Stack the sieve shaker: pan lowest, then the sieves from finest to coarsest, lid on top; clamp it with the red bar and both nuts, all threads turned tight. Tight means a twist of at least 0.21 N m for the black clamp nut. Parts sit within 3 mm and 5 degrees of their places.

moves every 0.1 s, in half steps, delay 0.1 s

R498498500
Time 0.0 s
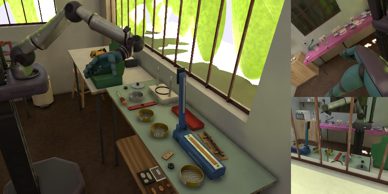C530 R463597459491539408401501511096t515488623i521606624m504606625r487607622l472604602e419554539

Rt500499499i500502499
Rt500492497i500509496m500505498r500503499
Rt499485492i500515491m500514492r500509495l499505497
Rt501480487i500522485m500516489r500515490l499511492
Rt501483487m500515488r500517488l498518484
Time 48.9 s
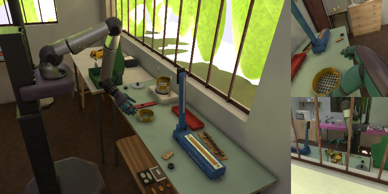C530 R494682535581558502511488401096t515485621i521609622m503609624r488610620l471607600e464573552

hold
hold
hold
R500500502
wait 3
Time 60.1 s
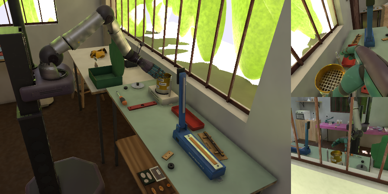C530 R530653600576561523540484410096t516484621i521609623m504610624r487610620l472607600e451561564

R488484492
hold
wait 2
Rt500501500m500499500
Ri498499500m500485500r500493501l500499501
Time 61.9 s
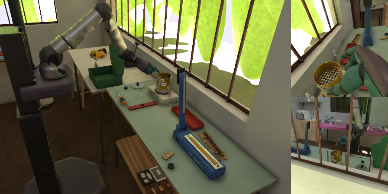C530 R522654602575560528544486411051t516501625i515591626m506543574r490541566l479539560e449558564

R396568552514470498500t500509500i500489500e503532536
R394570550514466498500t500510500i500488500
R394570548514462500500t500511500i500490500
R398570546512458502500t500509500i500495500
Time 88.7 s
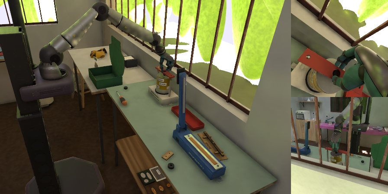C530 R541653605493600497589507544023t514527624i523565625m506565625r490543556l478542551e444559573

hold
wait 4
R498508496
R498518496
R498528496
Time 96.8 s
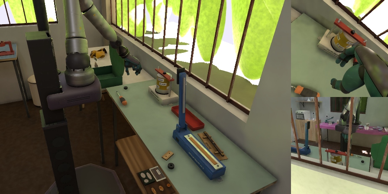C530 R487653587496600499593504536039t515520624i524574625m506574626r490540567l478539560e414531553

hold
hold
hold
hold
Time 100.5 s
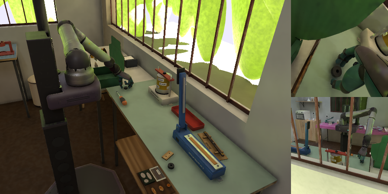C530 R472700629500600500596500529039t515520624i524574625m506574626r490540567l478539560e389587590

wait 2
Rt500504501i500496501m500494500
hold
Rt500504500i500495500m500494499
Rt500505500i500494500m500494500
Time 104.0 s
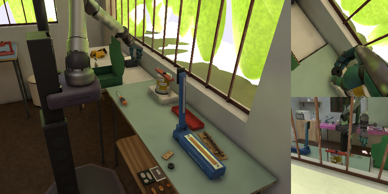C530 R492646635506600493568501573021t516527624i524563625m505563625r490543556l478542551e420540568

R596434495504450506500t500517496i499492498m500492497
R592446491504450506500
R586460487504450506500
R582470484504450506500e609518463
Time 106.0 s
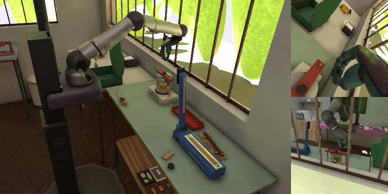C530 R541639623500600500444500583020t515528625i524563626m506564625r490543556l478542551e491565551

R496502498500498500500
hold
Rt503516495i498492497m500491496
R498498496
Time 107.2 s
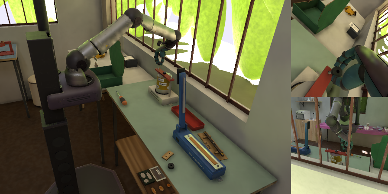C530 R531648623500600500440500580021t516527624i523563625m506563625r490543556l478542551e489561551

R498516496
R498516496e500510510
R500516498
R498518498
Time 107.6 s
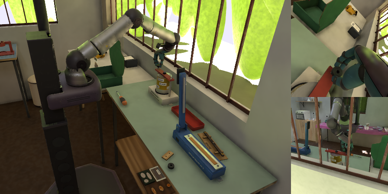C530 R530652623499600500440500580021t515527625i523563625m506563625r490543556l478542551e489562551

R500514498
hold
hold
hold
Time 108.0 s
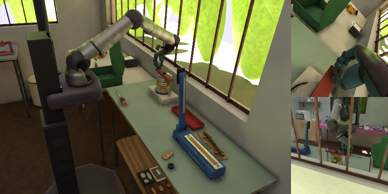C530 R530654623499600500440500580021t515527625i523563625m506563625r490543556l478542551e489563552

R500502498500544498500
R500502498500588498500
R500500496500626498500
R500502496500638500500
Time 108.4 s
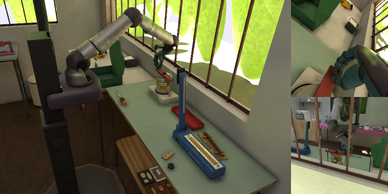C530 R530654623500600500456500590020t516527625i524563625m506563625r490543556l478542551e487559551

R500502496500640500500e407428523
R498502496500638500500
R498502494500626498500
R498504494500612498500
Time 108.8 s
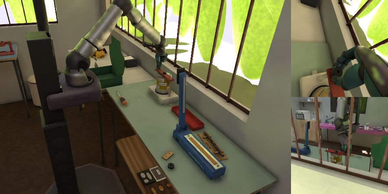C530 R530654623499600499522501598020t515527625i523562625m506563625r490543556l478542551e473546553

R498504494500602498500
R498504494500596498500
R498502496500594498500e322602651
R498502496500596498500
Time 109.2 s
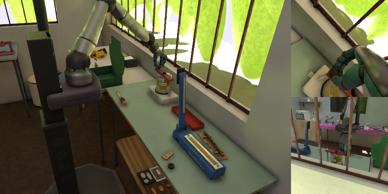C530 R530655623499600500580501559020t514528625i524563625m506564625r490543556l478542551e450547571

R498500498498604498500
R498500498498612498500
R498500498498622498500
R496500498498632498500
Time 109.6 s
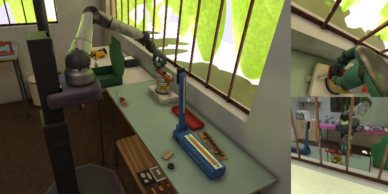C530 R531654623499600501600501507020t515527625i524563625m506563625r490543556l478542551e425571592

R496500498498638498500
R496502498498642498500e593602517
R496502496498640498500
R496502496498638500500
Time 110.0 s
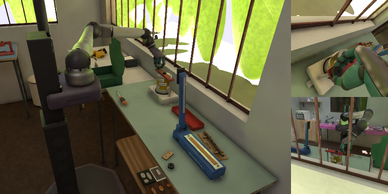C530 R531654623500600501578501437020t513528625i524563625m506564625r490543556l478542551e428593599

R496502496498610502500t504516495i499492498m500490497
R496500496498568502500
hold
hold
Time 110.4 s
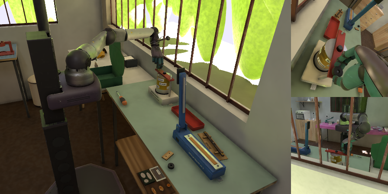C530 R531654623501600501527500404020t513528624i524563625m506565625r490543556l478542551e450599596

hold
hold
R498502498500496502500t502511497i499494498m500493497
R498502498500482500500t501503499i500498499m500498499
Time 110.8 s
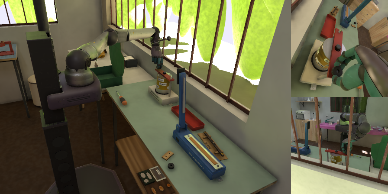C530 R531654623501600500520500402020t515528624i524563625m506564625r490543556l478542551e452599595

R498502498500444500500t500499500i500501500m500501500e425496522
R498500500500404500500t500497500i500504500m500504500
R498498498500374500500t500495500i500505500m500505500
R498496496500360498500e356448506
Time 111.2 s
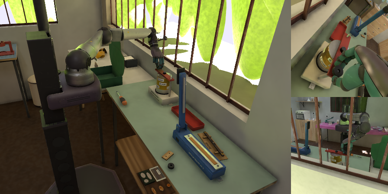C530 R531655623500600501550501414026t515526624i524567625m506568625r490543556l478542551e442598598

R498494494500356498500t500498500
R498496492498358496500
R498496492498366496500t500501500i500501500r500498504l500499503
R498498492500374496500r500499503e540336435
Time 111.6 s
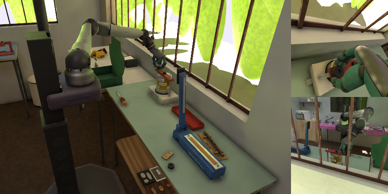C530 R531655623499600501597502476032t515523624i524569625m506570625r490543556l478542551e423586597

R498500492500384498500i499501500r500498507l501498506
R498498494500392498500r500500504l500499503
R498496496500398498500r500500504l500500503
R498492498502402498500r500500502l500500502
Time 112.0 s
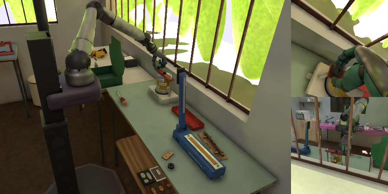C530 R530656622498600499592502540031t515523624i524570625m506570625r490541562l478540556e434559585

R498488500502402498500r500500502
R500486500504400498500e650464369
R500486502504390498500r500500502l501500501
R502488500504378500500r500499501
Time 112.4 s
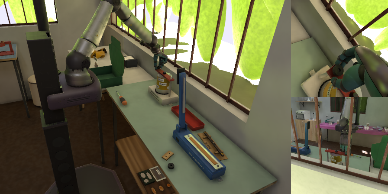C530 R530655623499600498557502582031t515523624i523570625m506570625r490541564l478540558e460545562

R500492498504366500500r500499501
R502494496502358500500l500499501
R500496494502356502500e592592497
R502498494502356502500
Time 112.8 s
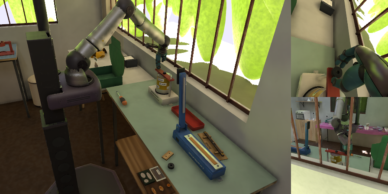C530 R530654624501600499486501599031t515523624i523570625m506570625r490540566l479539559e479550551

R500500492500356502500
R500500492500358502500
R500500492498384502500
R500500492498428502500
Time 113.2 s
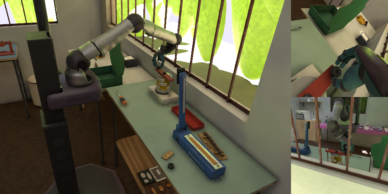C530 R531654624501600501419500558032t515523624i523570625m506570625r490540566l478539560e491569556

R498498492
R498498492
hold
hold
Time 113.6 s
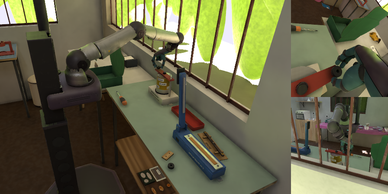C530 R531654623500600500408500539032t515523624i523570625m506570625r490540566l478539560e493579560

hold
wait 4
R498498498500502500500t500505500i500495500m500495500
R496498498500506500500
R498498496500510500500i500495500m500495500
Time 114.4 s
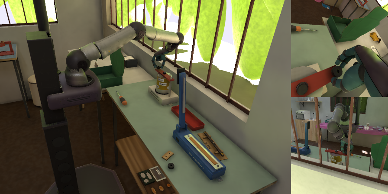C530 R530654623500600500408500539030t515524624i523569625m506569625r490540566l478539560e493580560

R498498496500520500500t500501500i500499500m501500500
R498498496500554500500t501508498i500498499m500498499r500500499l501500499e487438474
R498498498500594498500t502514496i499495498m500495497r500500497l501500497
R498498496502624498500t502517495i499493498m499493497
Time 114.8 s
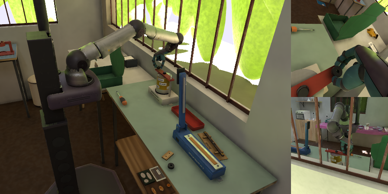C530 R530654623500600499413500550024t515526624i524566625m506566625r490540566l479539559e492575558

R496498496502636498500r500500497l501500497e443380458
R498496496502640500500t502516496m500493498r500500497l501500497
R498498498500640500500t503516496i499493498
R498498498500642500500r500500497l500500498
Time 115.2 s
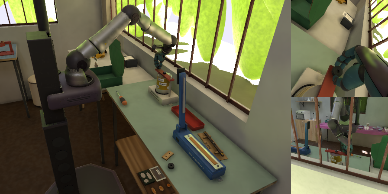C530 R530654623500600499467500594021t514528624i523564625m506565624r490540562l479539556e484556551

R498498496500638498500r500500497l500500498
R498498496500628498500e382462570
R498500496500614498500
R498500496500604498500t505515496m500492497r499501498l500501499
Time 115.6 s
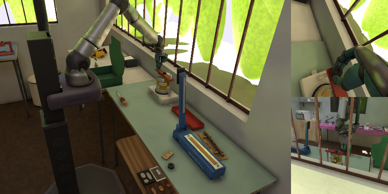C530 R530654623499600499543501590021t514529624i524565625m506565625r491540559l479539553e469545555

R498500496500598498500
R498500498500596498500
R498498498498598498500r500501499l500501499
R498496500498604498500e336668635
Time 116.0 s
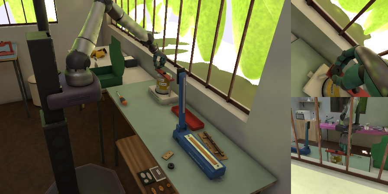C530 R530655622498600500585502552021t516529624i524566625m506565625r490541557l479540552e445550575

R498496500498610496500
R498496502498620496500t500515496m499494498r500502499l500501499
R498496502498630496500
R498496500498638498500
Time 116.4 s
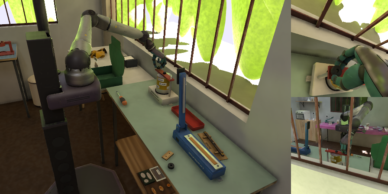C530 R530654623498600500600502494021t517528624i524565625m506564624r490542556l478541551e423576594

R498498498496640498500
R498498496496642498500t504516495e626580504
R498498496496638498500
R498498494496606500500
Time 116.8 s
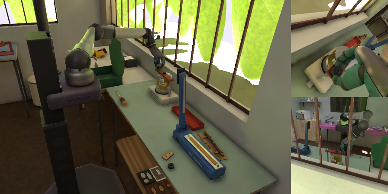C530 R530654623499600501567501426021t514528624i524565625m505565625r490543556l478542550e432595599

R498496494498562500500
hold
hold
hold
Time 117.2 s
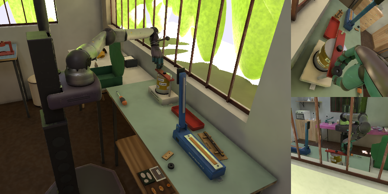C530 R530654623500600500527500404021t515528624i524565625m505565625r490543556l478542550e448599597

Rt503512497i499495499m501495498
R498496496500498500500t501507498i499497499m500498499
R498496496500492500500t500501500i500499500m500499500
R498498496500472500500t500499500i500502500m499502500
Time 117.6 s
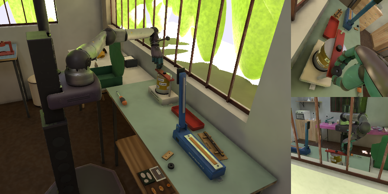C530 R530654623500600500527500404022t515527624i524565625m506565625r490543556l478542550e449599596

R498498498500434500500t500497500i500504500m500504500
R498498498500396500500e374476518
R498498498500372500500i500501500m500502500
R498496496500362500500i500501500m500501500r500499502l500499501e380438496
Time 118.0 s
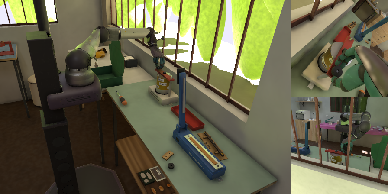C530 R530655623499600500561501421029t515524624i524569625m506568625r490543556l478542550e438597598

R498498496500360498500m500501500r500498506l501498505
R498498494500362498500m501501500r500499505l501499504
R498500494500370498500r500499503l501499506
R498500494500378498500i500501500r500498504
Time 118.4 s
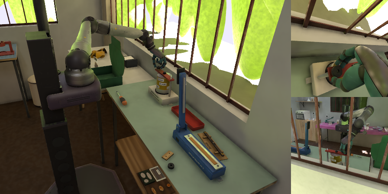C530 R530654623498600500597502477030t515524624i524569625m506569625r490541560l479540554e422583596

R498500496502388498500m500501500l500499504
R498498498502396498500r500499503l500500502e646350376
R498494500504400498500r500500502
R498492502504402498500
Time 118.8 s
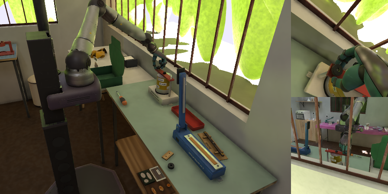C530 R530656622498600498588503548031t515524624i524570625m506570625r490539564l478539559e438555581

R498488502504400498500r500501501e656452365
R500486502504396498500e635484388
R500488502504384500500e621514412
R500492502504372502500l500500501e614540439
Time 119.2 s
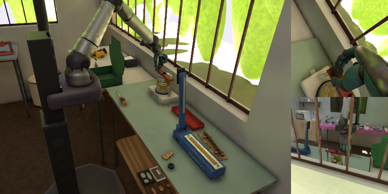C530 R530655623500600498548502588031t515524624i524570625m506570625r490540566l479539559e463545560

R502496500504364502500e605564463
R502496496504360502500
R502498494502360502500
R500498494500360502500
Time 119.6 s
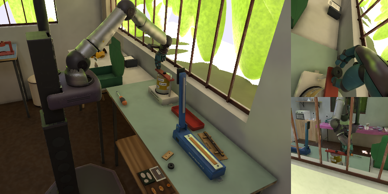C530 R530654623501600500474501596031t515524624i524570625m506570625r490540566l478539560e480552552

R500498494500360502500
R500500494498370504500
R500500492498408504500
hold
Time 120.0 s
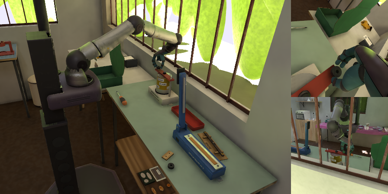C530 R530654624501600501414500551032t515524624i524570625m506570625r490540566l478539560e491571557

hold
hold
R498498496500498500500
hold
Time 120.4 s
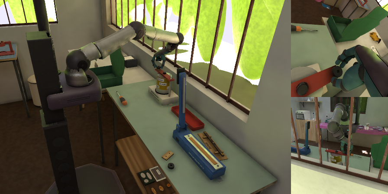C530 R530654623500600500408500539031t515524624i524570625m506570625r490540566l478539560e493579560

hold
Rt500501500
R498498498500504500500t500505500i500496500m500496500
R498498498500506500500
R498498498500512500500i500496500m500496500
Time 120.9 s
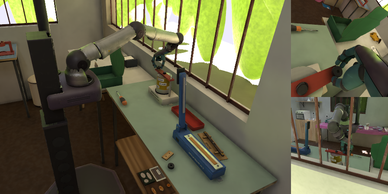C530 R530654623500600500408500540027t515526624i524568625m506568625r490540566l478539560e493579561

R498498496500520500500t500499500i500496500m500496500e494478494
R498498498500556500500t500504499i500499500m500499500l501500499
R498498496500594500500t501511497i499497499m500497498r500500498l501500498
R500498496500624500500t502518495i499495498m500494497r500500497l501500497
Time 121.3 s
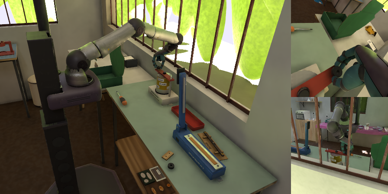C530 R530655623500600499417500555024t515526624i524565625m506565625r490540566l479539560e492575559

R498496494502636500500i499494498e443380460
R498496496502638498500t503517496i499493498r500500497l500500497
R496496496500640498500r500500497
R496496496500640498500t504516496m499494498l500500498
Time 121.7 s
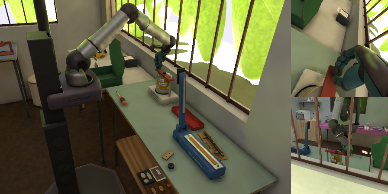C530 R531655623500600500477500597022t514528624i523565625m506565624r490540562l479540556e484556552

R496496496500638498500r500500497l500501498
R496498496500628498500
R498498498500614498500m500493498r500501497l500501498
R498498498500604498500e354518620
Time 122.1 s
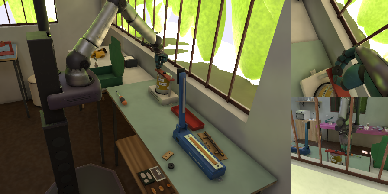C530 R530655623499600499543501590021t514529624i523566625m506566625r490540559l479540554e468545556

R498500498500598498500t504514496i499491498l500501498e334554641
R498498498500596498500r499501499
R498498498500598498500
R498496500500604498500
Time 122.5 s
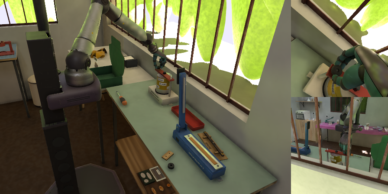C530 R530655622498600500589502546021t516529624i524567625m506565625r490541557l478542552e444550576

R498494502498610496500t501514496r500501499l500500499e371686608
R498494502498620496500
R498494502498630496500
R498496500498636498500
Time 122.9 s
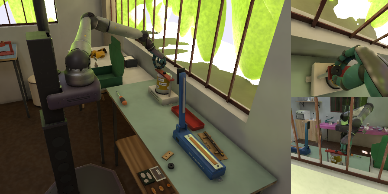C530 R530655623499600501599501485021t515528624i524566625m506564625r490542556l478542551e423577594

R498496500498640498500e587606521
R498496498496640500500
R498496498496638500500
R498496496496606500500
